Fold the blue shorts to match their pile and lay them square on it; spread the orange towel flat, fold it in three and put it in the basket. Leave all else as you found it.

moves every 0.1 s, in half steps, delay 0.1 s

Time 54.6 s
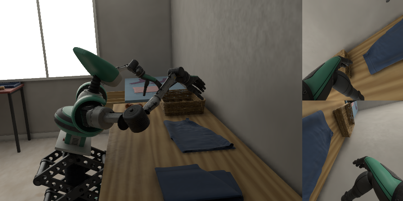C514 R563588620570571498510494599096t515488623i521606624m504606626r487607622l472604602e480593542 L500602703508600502402509480096t515512623i521396625m504394626r487393622l472395602e418577761

R483538506479472519500e526528534
R480542497489482531500e520528531
R476548490499494541500e516528524
R473550485505506547500e511528517
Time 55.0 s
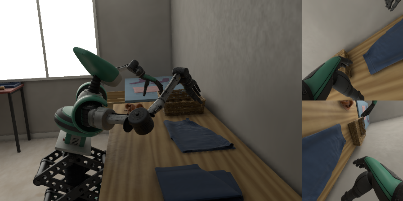C514 R559597621559581499492507599096t515488623i521606624m504606626r487607622l472604602e485599548 L500602703508600502402508480096t515512623i521396625m504394626r487393622l472395602e418577761

R476546482507512547500e507526513
R477536483507514544500e504520510
R479528485506514537500e504514507
R483522489504512530500e503514506
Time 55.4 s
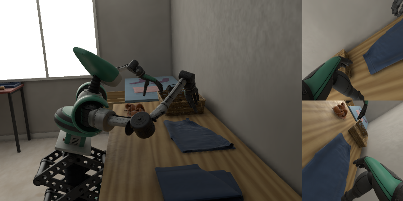C514 R552606617531595501498500600096t515488623i521606624m504606626r487607622l472604602e486604551 L500602703508600502402508480096t515512623i521396625m504394626r487393622l472395602e418577761

R489514492503508523500e501510504
R493508496502506513500e501506504
R496504499500504506500
R497500500
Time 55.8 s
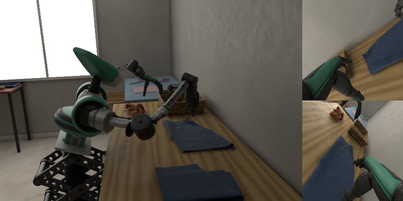C514 R550609616517598501504498600096t515488623i521606624m504606626r487607622l472604602e487607551 L500602703508600502402508480096t515512623i521396625m504394626r487393622l472395602e418577761

hold
hold
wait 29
L500498503
L499496510500498500500
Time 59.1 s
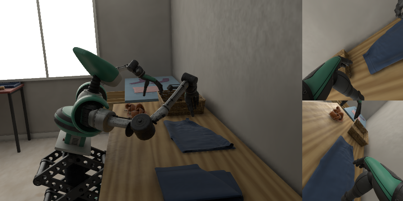C514 R550609616517598501504498600096t515488623i521606624m504606626r487607622l472604602e487607551 L500602703508600502402508480096t515512623i521396625m504394626r487393622l472395602e418577761

L497492520
L495488531500496500500e479500504
L493484541500494500500e472500506
L492482548500494500500e468504507
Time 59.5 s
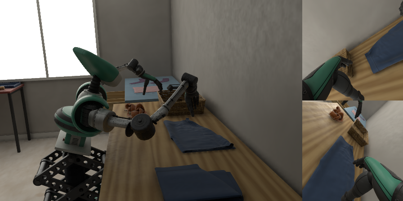C514 R550609616517598501504498600096t515488623i521606624m504606626r487607622l472604602e487607551 L499600709508600502403508477096t515512623i521396625m504394626r487393622l472395602e414577763

L488480555499492501500e463508509
L485478564497492500500e458512509
L479476569496494499500e453520510
L475478574494494500500e453526510
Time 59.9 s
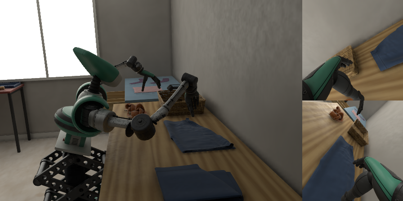C514 R550610616517598501504498600096t515488623i521606624m504606626r487607622l472604602e487607551 L496596722508600500404508472096t515512623i521396625m504394626r487393622l472395602e405580764

L471480575492494500500e453532510
L469484574489498500500e458540509
L468486570484500499500e459546507
L467494565483504497500e465556505
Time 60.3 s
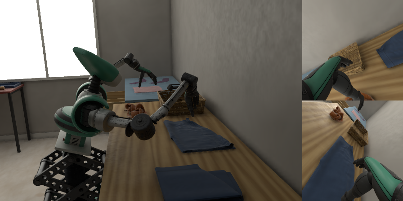C514 R550610616517598501504498600096t515488623i521606624m504606626r487607622l472604602e487607551 L490592737509599492405506469096t515512623i521396625m504394626r487393622l472395602e396588766

L469496560482508496500
L474502550477514495500
Re501500501 L478508537476520493500e493574501
L487510524477526489500e510580499
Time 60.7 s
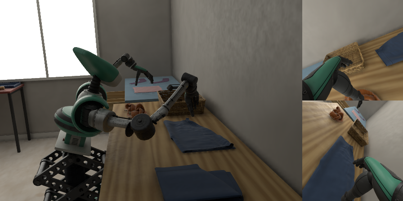C514 R550609616517598501504498600096t515488623i521606624m504606626r487607622l472604602e487607551 L485592746511597478403505475096t515512623i521396625m504394626r487393622l472395602e392598767

L497510509477530486500e524578496
L506508494479536485500e535574493
L514506480479542482500e552570490
L524498464481546476500e568562485
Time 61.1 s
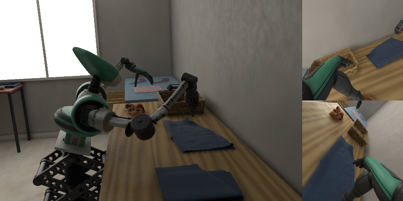C514 R550610616517598501504498600096t515488623i521606624m504606626r487607622l472604602e487607551 L485594746514590458401515501096t515512623i521396625m504394626r487393622l472395602e399618766

L531490449486550475500e576552482
L533480435488554472500e586538478
L535472422490556470500e596526474
L535464411494556469500e602514468
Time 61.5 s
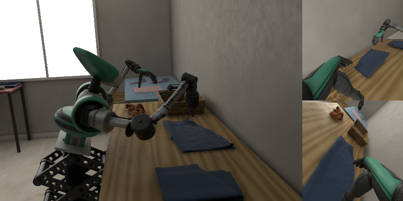C514 R550609616517598501504498600096t515488623i521606624m504606626r487607622l472604602e487607551 L491591735512584447410532530096t515512623i521396625m504394626r487393622l472395602e411625763

L540468399501556470500e603502464
L553484389510552476500e602490460
L561514386517544486500e589484458
L566538391521534493500e575484458
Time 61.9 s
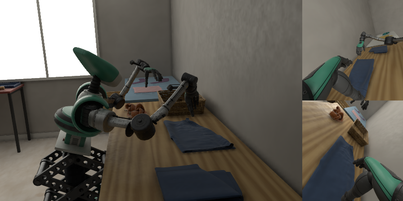C514 R550609616517598501504498600096t515488623i521606624m504606626r487607622l472604602e487607551 L500587714506584446436544562096t515512623i521396625m504394626r487393622l472395602e432625756

L561550398525526497500e563484461
L553552403527522498500e556482463
L545552409528522497500e549480464
L536548415528520494500e542476466
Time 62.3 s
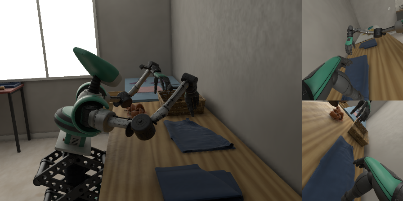C514 R550610616517598501504498600096t515488623i521606624m504606626r487607622l472604602e487607551 L513599691497593464453530583096t515512623i521396625m504394626r487393622l472395602e450620746

L528548423528518494500e538478467
L522544435528516494500e532478470
L518540445525516494500e529480473
L514532452523514494500e524480476
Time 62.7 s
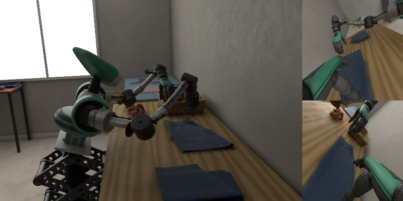C514 R550610616517598501504498600096t515488623i521606624m504606626r487607622l472604602e487607551 L518607678497598482464515592096t515512623i521396625m504394626r487393622l472395602e456616740

L511528460520512494500e521482479
L508522469517510494500e515484481
L505520477513508496500e511488486
L504512484508506497500e507490490
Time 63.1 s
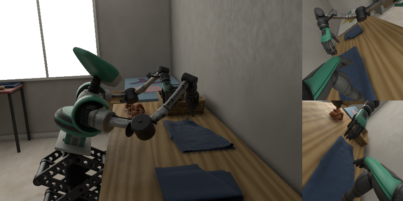C514 R550609616517598501504498600096t515488623i521606624m504606626r487607622l472604602e487607551 L521613671499600497473502596096t515512623i521396625m504394626r487393622l472395602e461612735

L501508490507502499500
L501502496
L500500500500500500500
hold
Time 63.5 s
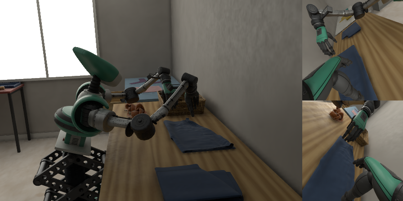C514 R550610616517598501504498600096t515488623i521606624m504606626r487607622l472604602e487607551 L521615670500600500474500597096t515512623i521396625m504394626r487393622l472395602e461611734

hold
hold
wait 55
R510506507500498500500 L503504486500502500500
R523512514 L510510470
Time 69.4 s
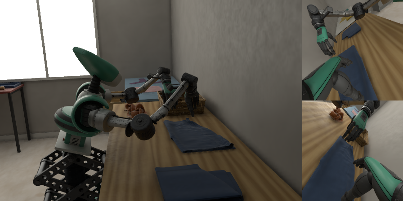C514 R550610616517598501504498600096t515488623i521606624m504606626r487607622l472604602e487607551 L521615670500600500475500597096t515512623i521396625m504394626r487393622l472395602e461611734

R536522524499496499500 L515518453500504500500
R544530529499494499500 L518524442500506500500
R550540535499494499500 L519532435500508500500
R551546536499494499500 L521536433499508499500
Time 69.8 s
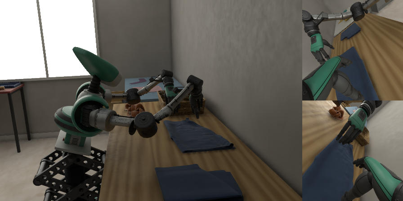C514 R559616622518598501500499600096t515488623i521606624m504606626r487607622l472604602e491607561 L525620658499600500479500598096t515512623i521396625m504394626r487393622l472395602e466612726

R550550538499494499500 L519542435499508499500
R546550536499494499500 L517544440499508499500
R541554535500494497500 L514548446501508499500
R537556534500494497500 L514548452501506499500
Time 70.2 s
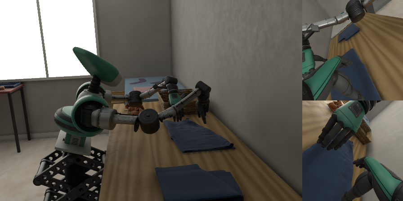C514 R568625629518598501497500600096t515488623i521606624m504606626r487607622l472604602e494606570 L529628647500600500484500599096t515512623i521396625m504394626r487393622l472395602e469614719

R533558532499494499500 L511550455499506499500
R531558531499494499500 L511550460499508499500
R526558528 L507550467
R519554524500496497500 L505548475499504499500e501514484
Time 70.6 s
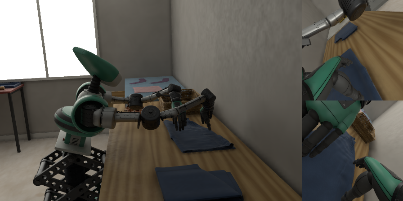C514 R576639636518598501492500600096t515488623i521606624m504606626r487607622l472604602e495606585 L531640637500600500489500599096t515512623i521396625m504394626r487393622l472395602e470618710

R511544517 L503540483500504500500e500512492
R509532511499498499500 L501530490e500510494
R504518504 L500516494
L500504497
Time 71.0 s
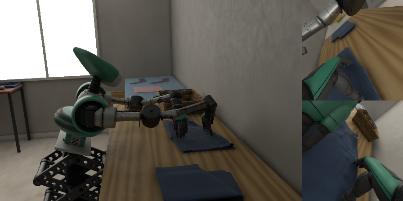C514 R578646639519598501491501600096t515488623i521606624m504606626r487607622l472604602e495606591 L532647635500600500491500600096t515512623i521396625m504394626r487393622l472395602e470620709

hold
R500498500
hold
hold
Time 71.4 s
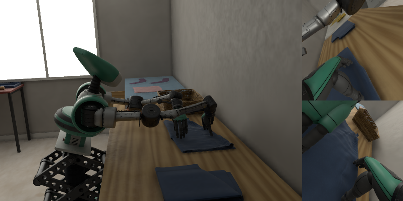C514 R578647639519598501491501600096t515488623i521606624m504606626r487607622l472604602e495606591 L532646634500600500491500600096t515512623i521396625m504394626r487393622l472395602e470620708

hold
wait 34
R500502500 L499502501
R500506500 L499506501
R500508500 L500510500
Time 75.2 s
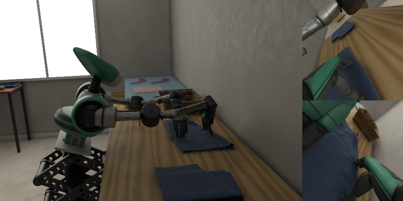C514 R578647639519598501491501600096t515488623i521606624m504606626r487607622l472604602e495606591 L532647635500600500491500600096t515512623i521396625m504394626r487393622l472395602e470620709

R501508501 L500508500
R503508500 L500508500
R501506501 L499508501
hold
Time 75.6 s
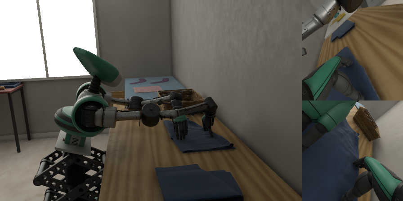C514 R578649639519598501491501600096t515488623i521606624m504606626r487607622l472604602e495605593 L532649635500600500491500600096t515512623i521396625m504394626r487393622l472395602e470621709

hold
hold
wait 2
R500502500 L499502499
R500506500 L499506499
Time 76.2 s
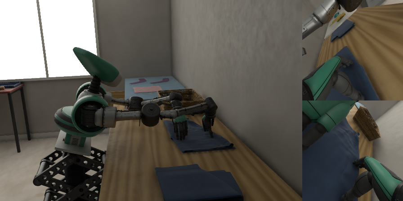C514 R578649639519598501491501600096t515488623i521606624m504606626r487607622l472604602e495605593 L532649635500600500491500600096t515512623i521396625m504394626r487393622l472395602e470622709

R500508500 L500508500
R501508499 L500508500
R501508499 L500508500
L500510500
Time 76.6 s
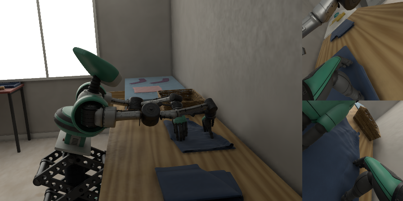C514 R578650639519598501491500600096t515488623i521606624m504606625r487607622l472604602e495605594 L532651634500600500491500600096t515512623i521396625m504394626r487393622l472395602e470622709

R501508501 L500510500
Rm501500500 L500510500
R501508501 Li500498499
R503510500t501499500 Lm501500500
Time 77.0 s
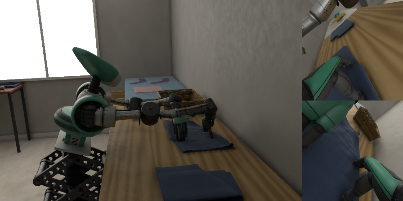C514 R578650639519598502491500600096t515488623i521606624m504606625r487607622l472604602e495605595 L532651634500600499491501600096t515513623i521396625m503394625r487393622l472395602e469623709

Li500497499
Rt500506502i500498501m500499500r500499500l500499501 Lt500493502i500499500m501502500r500502500l500501501
Rt500505502i500495502m500495500r500495500l500497502 Li500504501m501506501r500505500l500504502
R501510499
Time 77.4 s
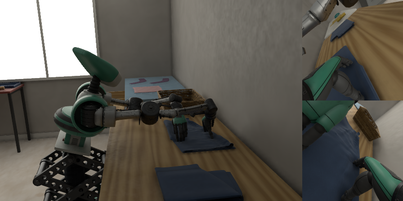C514 R578650639519598502491500600096t515490624i521605624m504605625r487604622l472603603e495604596 L532652634501600499491501600096t515511623i521396625m504394625r487396622l472398603e469623709

Rt500504501m500495500r500496500l500497501 L501510501t500492502i500503501m500503501r500506500l500504502
Rt500505501i500498501m500499500r500496500l500497502 L501510501t501479503i500509502m500506501
Rt501519503i500490502m500496500 Lt501466502i499516503m500510501
Rt501532503i500483504m500492501l500498501 Lt501465501i499517503m500511501
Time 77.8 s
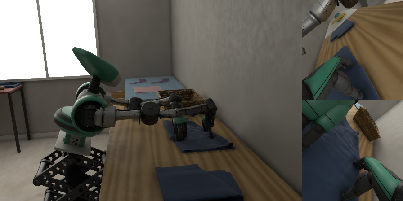C514 R578650639520598502491500600092t514496625i521604625m504601625r487599622l472599605e495605595 L532651634501600499491501600080t515497626i521403627m504400625r487401622l473404606e469623709

Rt502534501i500480504m500491501r500498500 Lt501475499r500502500l500499500
Rt502526498m500493500r500497500l500498501 L503512500t502487498i500508500m500504500r500504500l500501500
Rt502520496i500485501m500495499l500498501 L503512500t503480493i500521496m501518498r500508500l500505502
Rt502519494i500483500m500487499r500496500l500497502 L501510501t502488496i500515498m501516499r500510500l500508503
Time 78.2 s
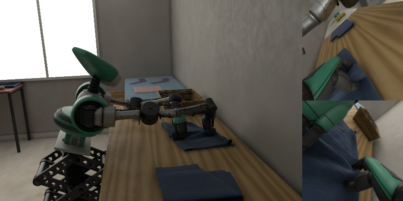C514 R578650639520598502491500600048t515528625i521591628m504591625r487596622l472597606e495604595 L532651634501600499491501600045t514474624i520416627m504412625r487406622l473406607e469623709

R503514497t501507497i500487499m500491499 Lt502497498i500510497m500508499r500507500l500505502
R503512494t500486501i500496498m500499500r500497500l500497501 L501508501t501516502i501495500m500495501r500501500l500501500
Rt499469502i501505498m500507500r500497500 Lt500526502i501488500m500489501r500497500l500497499
Rt499470501i501506498m500507500 Lt500525501i501487500m500489500
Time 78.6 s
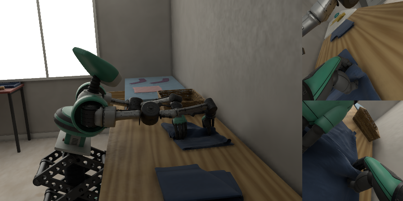C514 R578650639519598502491499600043t516527624i520586626m504584625r487592622l473591608e495605595 L532651635500600499491501600042t515477623i520421625m504419625r487412622l472410609e469623709

Rt500476499l500502499 Lt500521500i500489499m500491500l500499500
Rt500483499i501504500 Lt501515499i500493499m500494500l500499500
Lt501510499
Rt500498500i500497501m500498501r500499500l499500500 Lt501502500i500501500m500500501r500501500l500501501
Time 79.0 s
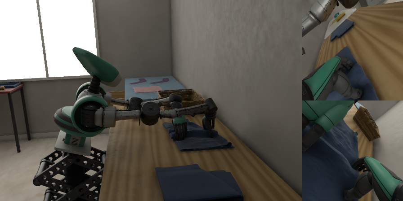C514 R579650639519598502491500600079t515496624i521590625m504590625r487591622l473589609e495605595 L532651634500600500491501600079t515502624i521407625m504409624r487410622l472408608e469623709

R500510500t500506500i500496500m500496500r500496500 L501508501t500494501i500506501m500505501r500504500l500504501
Rt500508501i500496500l499500500 Lt500493501i500506501
R501512499t500508501m500498500 L501510501t500494500i500505500
Rr500497500l500500499 Lt500495500
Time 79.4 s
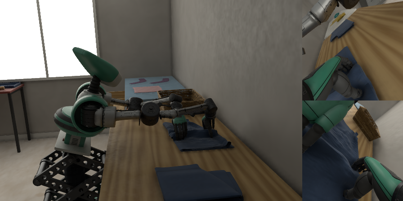C514 R578650639519598502491500600070t515502624i520589625m504586625r487587622l473586610e495605595 L532651634500600499491501600071t515497624i521412625m504411625r487413622l472412609e469623709

Rt501518500i500490500m500496500r500495500l500498499 Lt500495500m500503500
Rt502530497i500483500m500492499l499499499 Lt501488500i500506500m500504500r500505500l500505500
R503512497t502533495i500480499m500490499r500496500l499499498 Lt502476499i500513500m500508500
Rt502522495i500482498m500489499r500492500l499496498 Lt502466495i500519499m500511499r500505500l500505500
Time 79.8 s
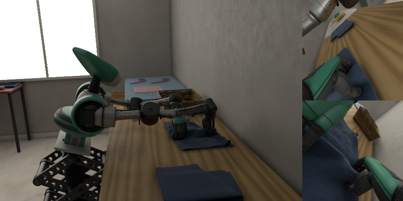C514 R578650639520598502491500600034t516529623i520577625m504578624r488582622l473582611e495604596 L532651634501600499491501600056t515487624i521417625m504415625r487417622l472416609e469623709

Rt501506499m500490500r500487500l499490498 Lt502470494i500519498m500512499r500507500l500505500
Rt500496501i501493499m500493500r500487500l500489499 Lt502483495i500515497m500511499r500511500l500510500
Rt499493503i501497501m500496501r500490500l500491500 Lt501498500i500510499m500508500r500512500l500512500
Rt499493502r500494500l500494500 Lt500505502i500505500m500505501r500510500l500510500
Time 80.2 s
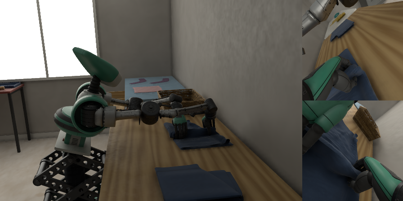C514 R579650639519598502491500600020t516533622i521567624m504569624r487567622l473569609e495604596 L532652634500600499491501600018t516463620i521432624m504429624r487428622l472427609e469623709

Rt499494501i500499501m500498500r500496499l500496500 Lt500507502i500502500r500507500l500506500
Rt500496501m500498500r500496499l500497500 Lt500505502i500502501m500502501r500505500l500504500
Rt500496501 Lt500505502i500501501
Ll500502500
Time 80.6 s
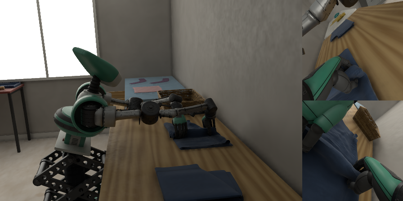C514 R579650639520598502491500600024t515528623i520567625m504567625r487562621l472564609e495604596 L532651634500600499491501600023t515471623i521434625m504432625r487436622l472434609e469623709

Rt500497501l500499500 Lm500502500r500502499l500502500
Li500501500r500503500l500502500
hold
Lt500502500l500501500
hold
Rt501506499i500495500m500497500 Lt500494499i500505499m500503500
R501512496t502517495i500490498m500494498 Lt501483495i500511497m500506499
Rt503529489i500483495m500491497r500499500l500499500 Lt503473490i500516495m500509498
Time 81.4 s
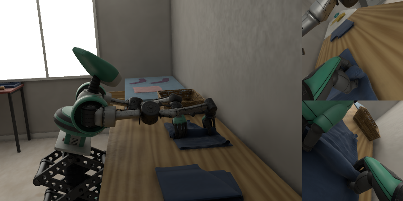C514 R578650639520598502491500600021t515530623i520565625m504565625r487562621l472564609e495604596 L532651634500600499491501600019t515469623i521436625m504434625r487438622l472436609e469623709

Rt503526489i500484495m500491497r500497500l500497500 Lt503474489i500516495m500509497r500502499l500502500
Ri500487496m500493498 Li499515495m500507498r500503499l500503500
Rt502519492i500486496m500493499r500496500l500497500 Lt502479491i499516495m500507498
Rt502520491m500492498l500497500 Lt502478490r500503500l501502500
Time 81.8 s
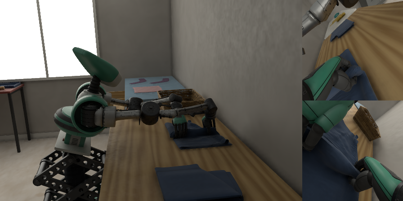C514 R578650639520598502491500600004t516540621i521559624m504560624r487560621l472561609e495604596 L532651634500600499491501600007t516461621i520438624m504439624r487439622l472439609e469623709

Rt502521491i499485495m500492498r500496500l500497500 Li500517495m501508498r500504500l501502500
Rt502522490i499484494m501491497r500496500l500497500 Lt503477489i500518494l500503500
Rt502523489r500496500 Lt503476489m500508497r500504499
Ri500483494m501491497l501498500 Lt502475489i499518493m500509497r500504499l500502500
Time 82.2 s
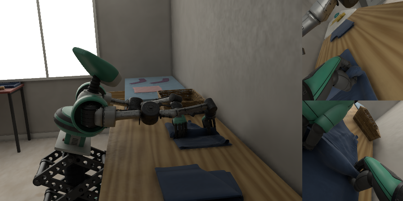C514 R578650639520598502491500600004t516540621i520559624m504559624r487557622l472558609e495604596 L532651634500600499491501600007t516461622i521439625m504440625r487441622l473441609e469623709

Rr500497499
Rt502524489 Lt502474488i498519493r501504499l500501500
Ri498483493m500491496r501497499l500499500 Lr501504499l500501500
Rt502525488l500499500
Rm500490496r500497499l500499500 Lm501509497r500504499l500501500
Rl500499500 Lm501509496
R501510496 L501508501t503473487
R501504496t502526488 L501502501i500520492m500509496r501504499
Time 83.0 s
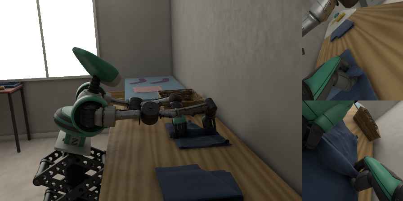C514 R578650639520598502491500600003t517540622i522558625m505557625r487555622l473554609e495605595 L531651634500600499491501600006t516461622i520440625m505441625r487443622l472444609e469623709

R501494496 L501492501500500500500
R501482496i498482493r501497500 L501482501
R500470497m500490496l500499500 L499470501l500501500
R496462499 L496462499r500504499
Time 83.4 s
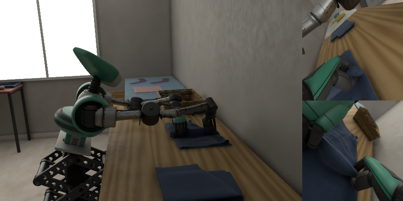C514 R579649639519598501491501600003t517540622i521558625m505557625r487554622l473554609e495604594 L532650635500600499491501600006t516461622i520440625m504442625r487443623l472444609e470622709

R496460499t503527487i500481492m500490496r500497499 L494460497
R497462497l500499500 L496460496m500509496
R496464496500502500500 L494460497
R493464496m501490495 L493462496
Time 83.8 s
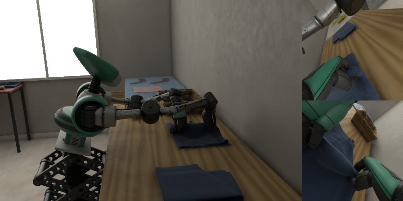C514 R578640638519598501491501600002t516540622i519558625m504556625r487553622l472553609e495601592 L531641634500600499491501600006t516461622i520440625m504442625r487444623l472445609e471618708

R494464494i501480492 L493462496t503472487
R494466494499500499500 L491466494
R493472496 L493472496m501509496
R494482497t500528486m500489495r501497499l500499500 L494478497
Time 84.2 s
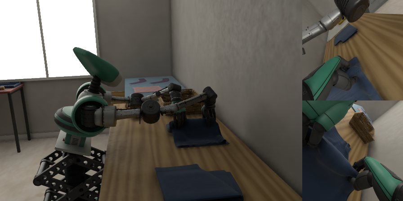C514 R577633637520598500491501600002t519539623i526556625m505556625r487553622l472553609e496600590 L530634633500600499491501600005t516461623i520440625m503442625r487444623l472445609e472615708

R497488497i492483493 L497486497r501504499l501501500
Rt500529486 Li499521492m501510496
R497498500i495481492
hold
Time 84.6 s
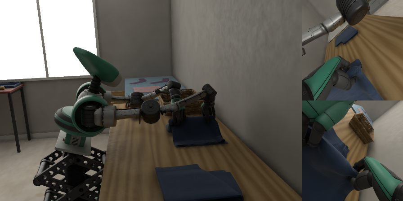C514 R576631637520598500491502600002t518540623i520558626m505555625r488551622l472552609e496600589 L530631633500600499491501600005t516461623i519440626m504442625r487444623l472446610e472614707

Ri498479491m500489495r500498500l500499500 L497498500t503471486
Rt500529486i494481492 Li503521492l500501500
hold
Ri494480491 Lt503471486m501510496r500504499
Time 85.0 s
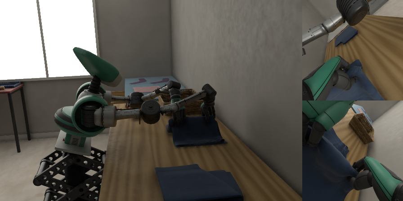C514 R576631637520598500491502600001t520540623i525557626m504555625r487550622l472551609e496600588 L529631633500600499491501600005t516461623i518440626m504443625r487445623l473446609e472614707

Ri497479491
R500500500501502499500i500478491
Lt502470485i498521491m500510495l500501500
hold
